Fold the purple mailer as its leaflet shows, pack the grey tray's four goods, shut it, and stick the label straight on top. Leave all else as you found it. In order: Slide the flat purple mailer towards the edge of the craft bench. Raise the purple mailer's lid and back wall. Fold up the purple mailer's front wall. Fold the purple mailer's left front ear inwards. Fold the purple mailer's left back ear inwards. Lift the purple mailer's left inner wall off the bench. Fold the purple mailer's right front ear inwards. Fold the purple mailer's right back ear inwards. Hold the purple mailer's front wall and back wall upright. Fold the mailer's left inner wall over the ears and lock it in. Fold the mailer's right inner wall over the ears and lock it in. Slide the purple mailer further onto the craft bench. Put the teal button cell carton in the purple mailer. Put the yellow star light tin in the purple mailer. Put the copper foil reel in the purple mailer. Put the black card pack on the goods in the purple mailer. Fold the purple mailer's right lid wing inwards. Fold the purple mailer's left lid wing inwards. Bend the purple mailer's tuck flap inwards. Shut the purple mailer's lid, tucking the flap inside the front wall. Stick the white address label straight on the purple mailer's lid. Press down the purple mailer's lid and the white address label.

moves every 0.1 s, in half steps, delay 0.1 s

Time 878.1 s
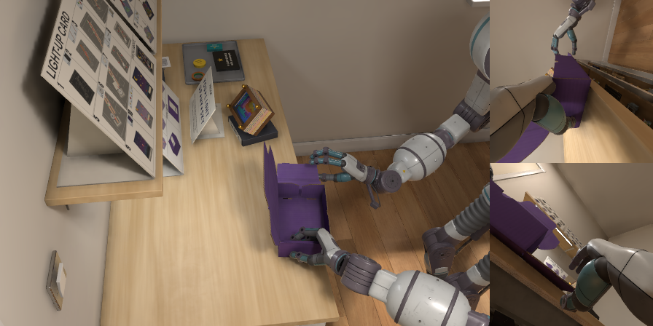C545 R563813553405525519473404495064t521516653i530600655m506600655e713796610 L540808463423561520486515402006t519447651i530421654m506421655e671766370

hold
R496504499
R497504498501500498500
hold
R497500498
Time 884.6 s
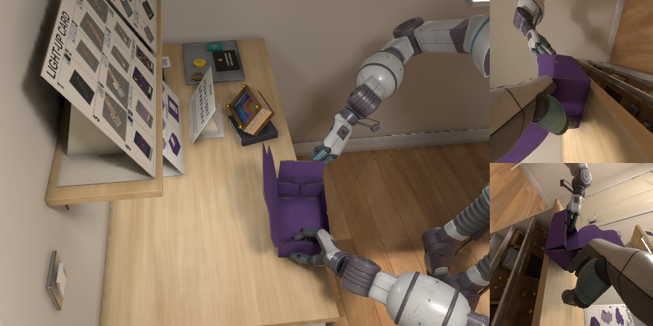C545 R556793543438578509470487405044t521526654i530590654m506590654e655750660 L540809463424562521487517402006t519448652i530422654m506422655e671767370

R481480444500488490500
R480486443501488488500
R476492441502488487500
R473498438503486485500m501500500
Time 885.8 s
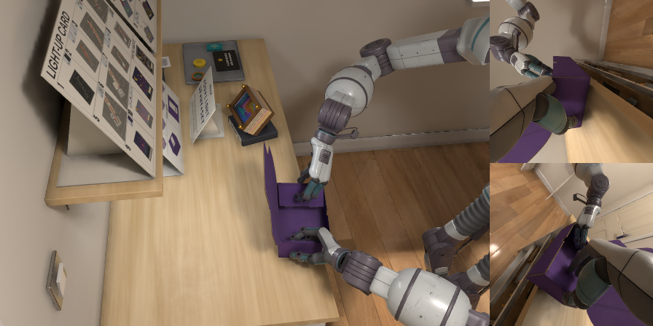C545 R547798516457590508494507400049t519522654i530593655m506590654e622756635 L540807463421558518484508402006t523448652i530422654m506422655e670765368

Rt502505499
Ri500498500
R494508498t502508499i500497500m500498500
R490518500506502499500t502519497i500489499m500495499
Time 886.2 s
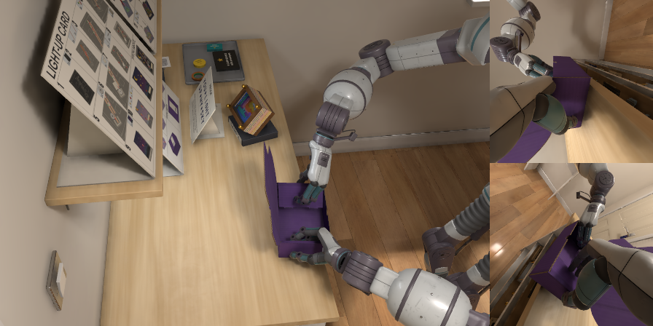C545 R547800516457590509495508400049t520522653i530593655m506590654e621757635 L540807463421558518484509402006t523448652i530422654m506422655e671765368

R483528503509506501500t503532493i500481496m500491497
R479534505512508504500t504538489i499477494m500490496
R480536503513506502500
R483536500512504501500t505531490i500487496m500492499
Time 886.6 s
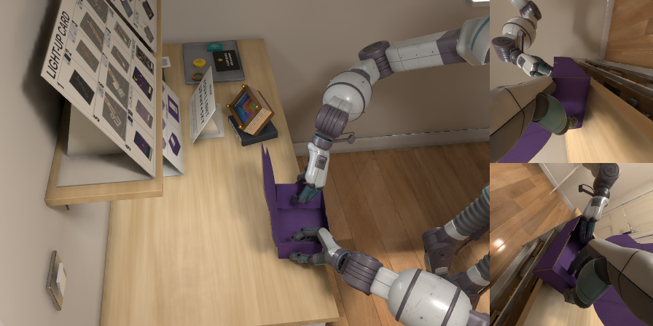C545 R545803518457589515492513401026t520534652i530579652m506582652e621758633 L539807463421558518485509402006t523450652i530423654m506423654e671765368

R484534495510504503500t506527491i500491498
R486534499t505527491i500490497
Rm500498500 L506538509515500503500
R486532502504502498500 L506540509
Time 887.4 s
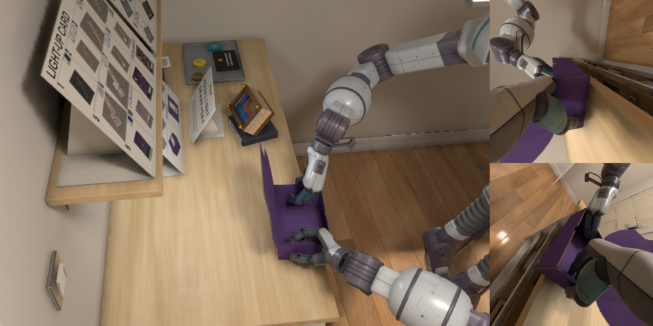C545 R543805519456587522488519402016t519538651i529575651m506575651e619759630 L539807462420557517485507401007t525450653i530423654m506424654e670765368

L509540509
hold
hold
hold
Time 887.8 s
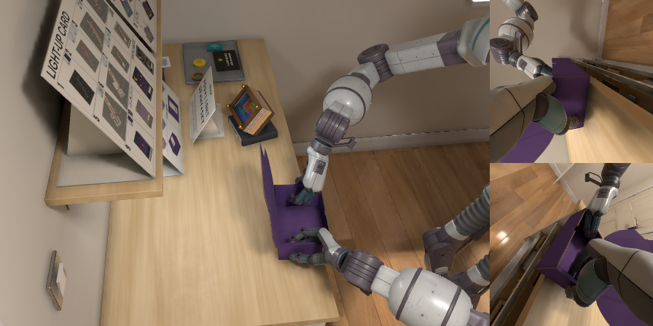C545 R543805519456587522488519402016t519538651i529575651m506575651e619759630 L539807462419557516484506401006t525450653i530423654m506424654e670765368

R486530502503500500500 L507540510
R485530504496496499500
R486530505488494499500
R487530508486492499500
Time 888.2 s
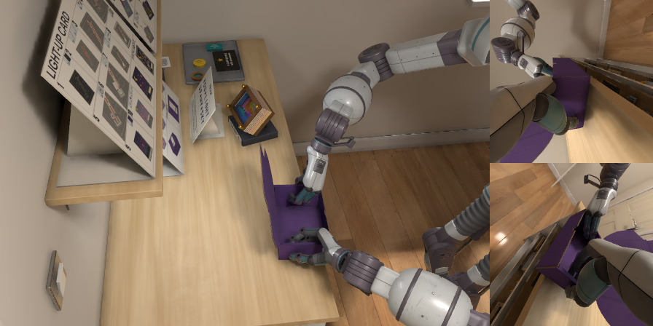C545 R543805519455587518490515402016t519538651i529575651m506575651e620759631 L539807462420557517485507401007t524450653i530423654m506424654e670765368

R488530506484490498500
R486530505484490498500
R488530506484492498500 L506538509
R489530505484490498500 L506540509
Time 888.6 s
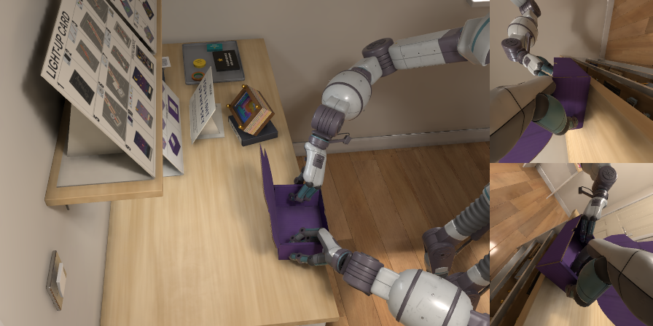C545 R543805519454589504497503400014t519540650i529575651m506575651e624757637 L539807462420558517486510401007t523451653i530423654m506424654e671766369

R489530505484490498500
R489528502490494497500
hold
hold
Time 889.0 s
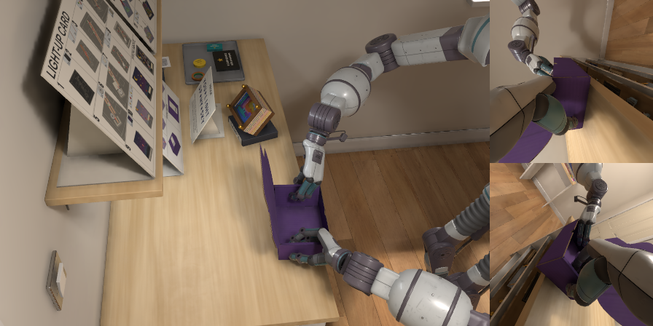C545 R543805520454589493501493400013t519543649i529577652m506576652e627755641 L539807462420558517486509401007t523451653i530423654m506424654e671766369

R490528493511504498500
R490528490521510498500
R490528490527512497500
R490528490528514498500
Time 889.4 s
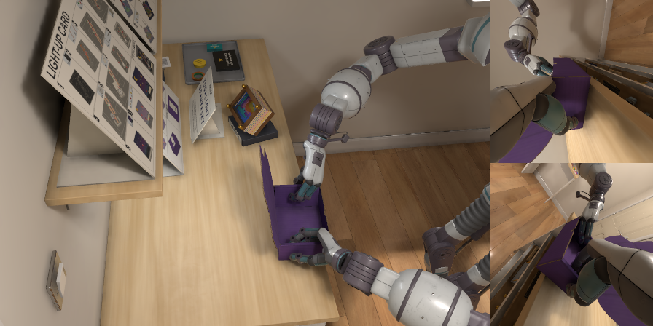C545 R543805520454589502497501400014t519542650i529577651m506576652e626756639 L539807462420558517485509401007t523451653i530423654m506424654e671765368

R489528492528514498500
R490528493526512499500
R490528497518508499500
hold
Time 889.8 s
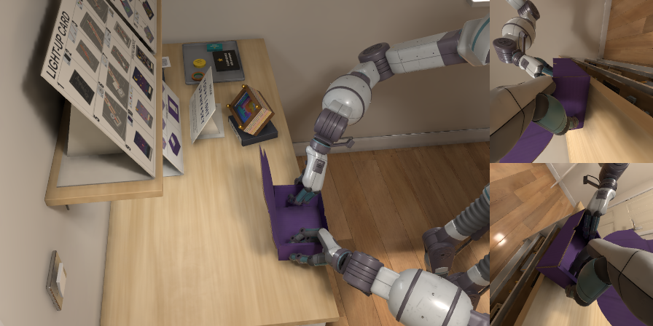C545 R543805518455587520490517402016t519539651i529576650m506576651e620759632 L539807462420557517485508401007t524451653i530423654m506424654e671765368

hold
hold
L509540511
hold
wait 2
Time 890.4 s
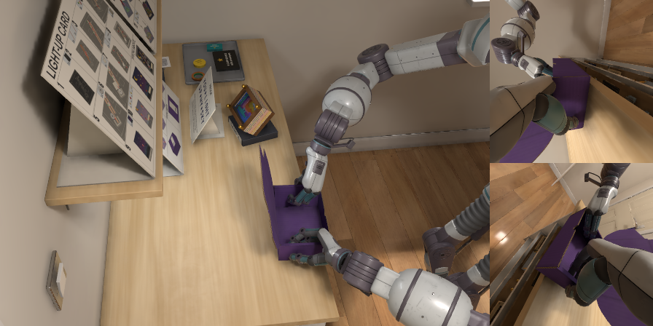C545 R543805518455587521489518402017t519539651i529576650m506576651e619759631 L539807462420557517485507401007t524451653i530423654m506424654e671765368

hold
hold
hold
R492526504504502498500 L506538512
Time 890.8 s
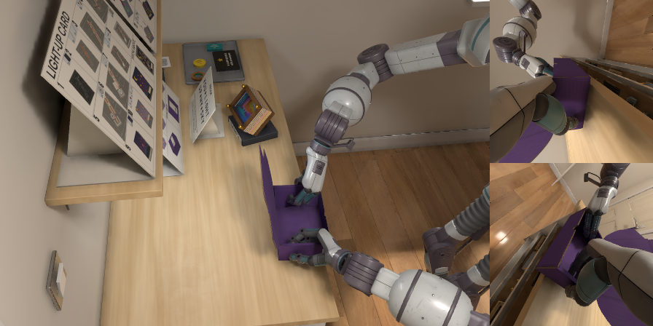C545 R543805518455587521489518402017t519539651i529576650m506576651e619759631 L539807462420558517486509401007t523451653i530423654m506424654e671766368

R491526506498498499500 L506540512
R491526509491494499500
R491526509487492498500
R491526509484492498500
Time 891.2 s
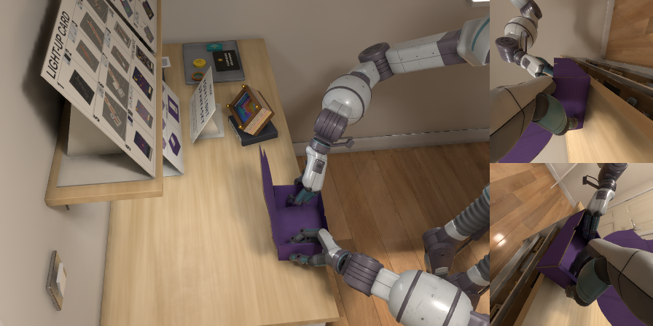C545 R543805519455588516491514401016t519540651i529576651m506576652e621758633 L539807462420558517486510402007t523451653i530423654m506424654e671766369

R491526509484492498500
R492526507484492498500
R492528507484490498500
R492528507484490498500
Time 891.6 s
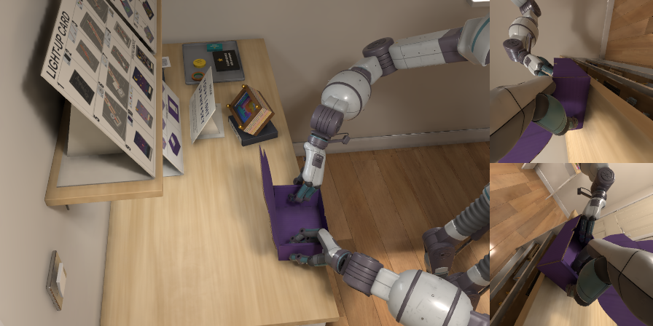C545 R543805519454589502497501400014t519542650i529577651m506577652e625757638 L539807462420558517486510402007t523451653i530423654m506424654e671766369

hold
hold
hold
R492526497
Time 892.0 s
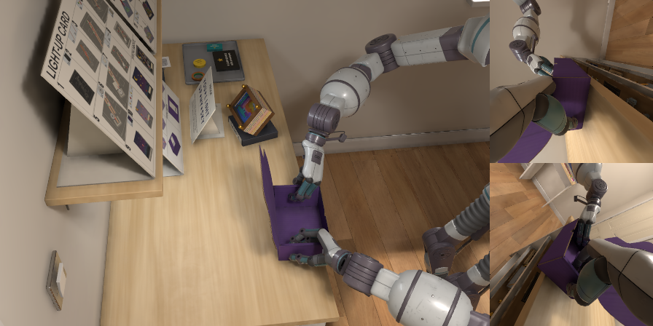C545 R543806520454588494501493400014t519544649i529579652m506578652e627755641 L539807462421558517486510402007t522451653i530423653m506424654e671766369

Re515528486
Re525546479
Re532554474
R492524497501500498500e531556471
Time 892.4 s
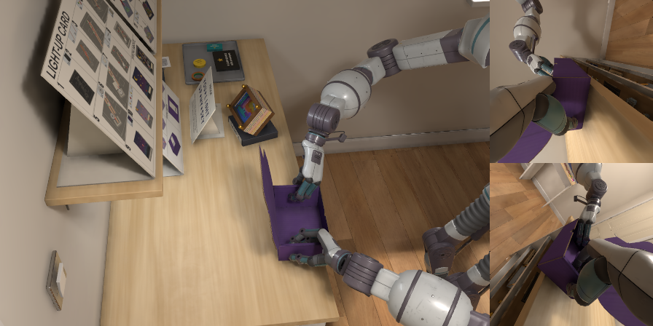C545 R543806520454589493501493400014t519544649i529579652m506578652e630759639 L539807462421558517486510402007t522451653i530423653m506424654e671766369

Re530554470
hold
hold
R493524500e506510492
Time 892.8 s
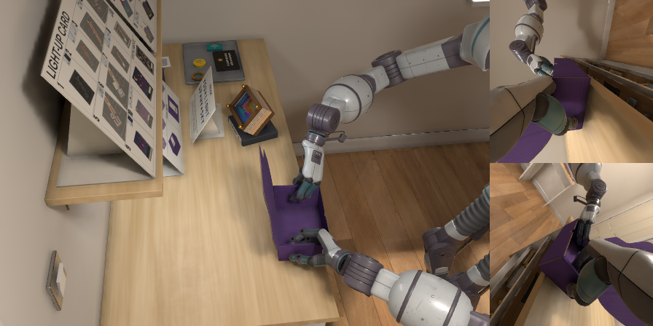C545 R543806520454589493501493400014t519544649i529579652m506578652e635767635 L539807462421558517486510402007t522452653i530423653m506424654e671766369

hold
hold
hold
R490524500498496513500t505515496i500490498m500497499
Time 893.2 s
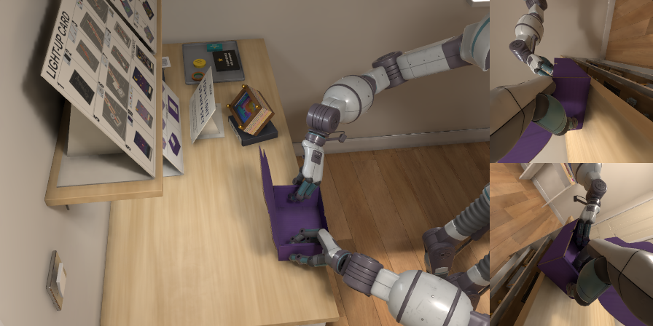C545 R543806520454589493501493400014t519544649i529579652m506578652e635768634 L539807462421558517486510402007t522452653i530423653m506424654e671766369

R486522502494492525500t504509498i500494499m500499499
R483520503491492533500t504506500i500496500m500501500
R478518503491492533500t503503500i501497500
R476514502490492535500t501501500i501498500m500502501
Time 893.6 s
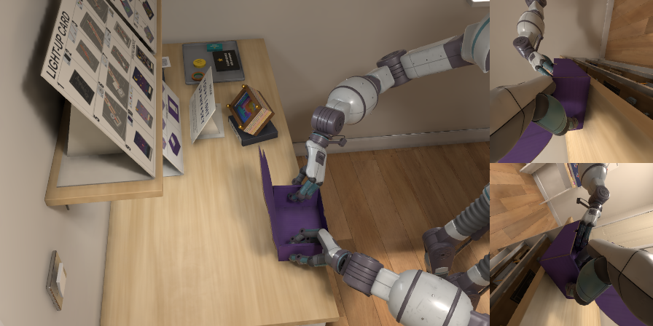C545 R541806520440579487508489401016t521543650i529580653m506578652e640769637 L539807462420558517486509401008t523452653i530423653m506424654e671765369

R478510503491490536500t500505499i500494499m500498500
R480508503491490536500t498504499i500494499m500498500
R482506504491492533500i500495499m500498500
R485506504493496522500t498503500
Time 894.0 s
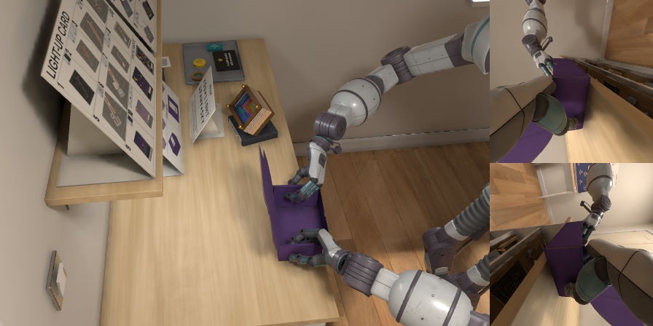C545 R538806520424561477518486403016t522542651i530581654m506577653e645768641 L539807462420558517486510402007t523452653i530423653m506424654e671765368

hold
hold
hold
Ri500496500
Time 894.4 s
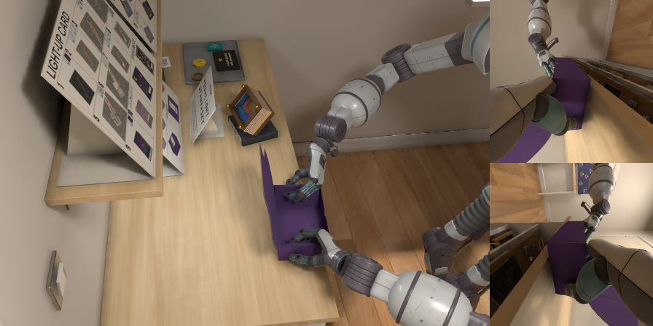C545 R537806520421556475520485403016t521542652i530580653m506577653e646766643 L540808462422559518486512402007t520451652i530423653m506424654e671766369

R493510500 Lt502491498
R493516500m500499501 L505538514
R493520500t499505499i499495499
R494522501m500499500
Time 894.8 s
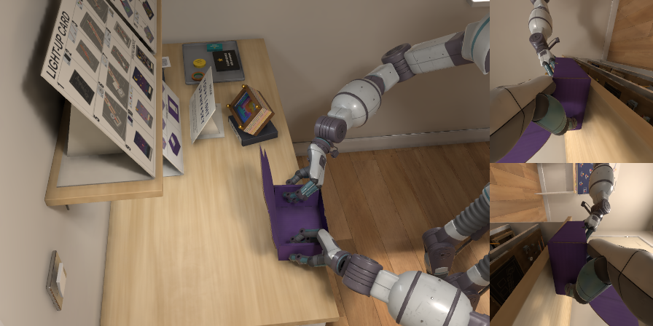C545 R537807520420555475520485403016t520542652i530580654m506577653e646766643 L540808462422559518487513402007t520451653i530423653m506424654e672766369

R494524501t501505499m500499500
R493524502t503505499
R492524501
R492526501
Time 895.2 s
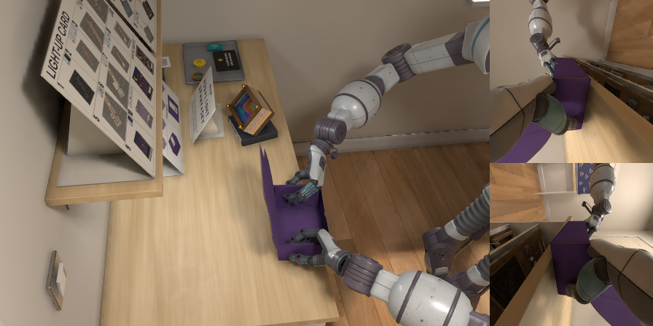C545 R537808520420555475520485403017t518542652i529581654m506577654e646766643 L540808462421559518486512402007t521451653i530423653m506424654e671766369

R494526501
R493528502
hold
hold
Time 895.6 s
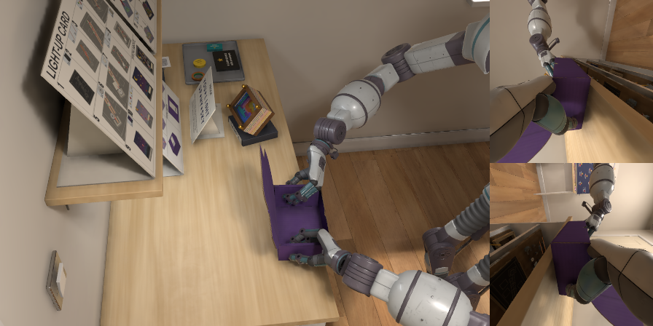C545 R537808520421556475519484403017t518542652i529581654m506577654e645766643 L539808462421559518486511402007t521451653i530423653m506424654e671766369

hold
R495522496510504493500t505513497i501488497m500495498
R495520494519510484500t506524491i501480493m501491496
R495516494524516478500t507530488i500476492m501489496 L506538512
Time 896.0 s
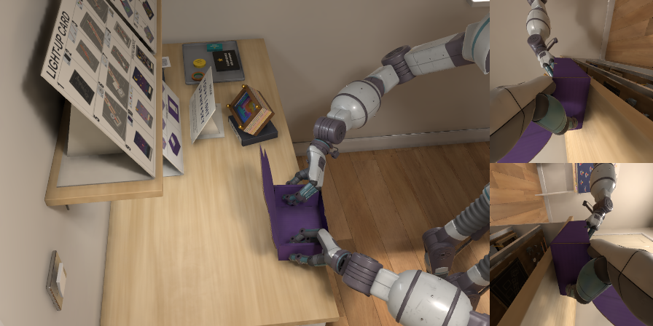C545 R537809520423561478517487402017t517541652i529581654m506577654e645767642 L539807462421559518485510402007t521451653i530423653m506424654e671766369

R496514495524516473500t507531488i500476492m501490496
R496514495526516472500
R496514495526516472500t507532487
R496514495526518472500i500479493m500493498 Lm500501499
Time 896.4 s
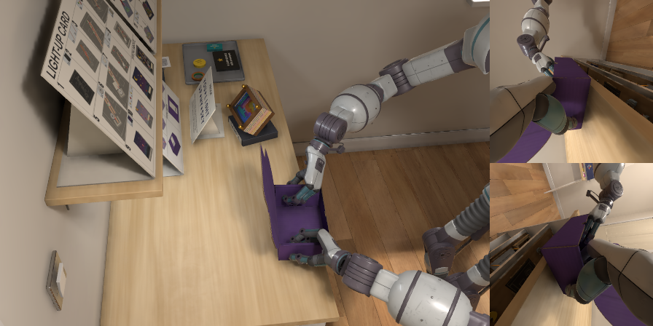C545 R538809519433574496505500400016t518540652i529579654m506574652e643775632 L540808462421559518486512402007t521451653i530423653m506424654e671766369

R496514495525518469500
R496514495525516469500
R498514496523514472500t506535486
R498514496516510482500 L503534512
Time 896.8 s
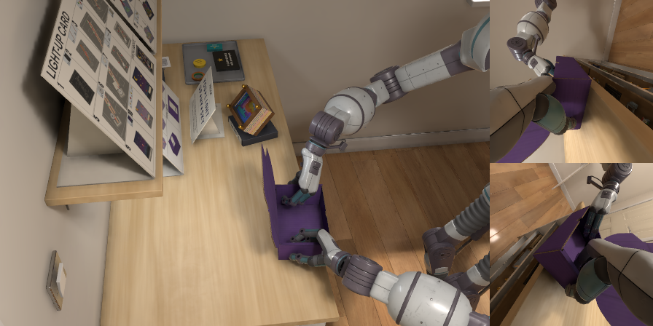C545 R538809519449585515496514401014t519540653i528575653m506573652e633776623 L540808462423560519487515402007t519450653i530423653m506423654e672767369

Ri501486495 L505536511
Rt506533487i501485495m500494499
L502536511
hold
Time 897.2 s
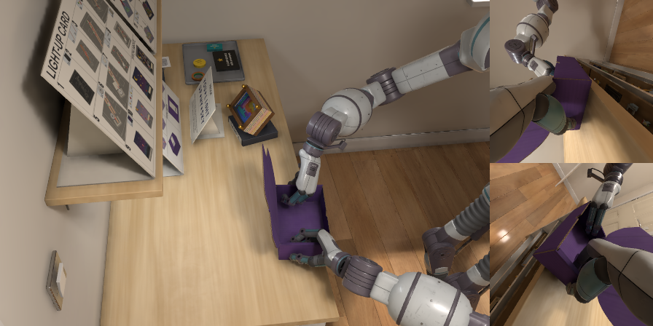C545 R538809520454586520493519402004t519544652i530568652m506569651e629776620 L540808462423561520488517402007t518451653i530423653m506423654e672767370

Ri499487494
hold
hold
R498512496494496498500
R498510499487492498500
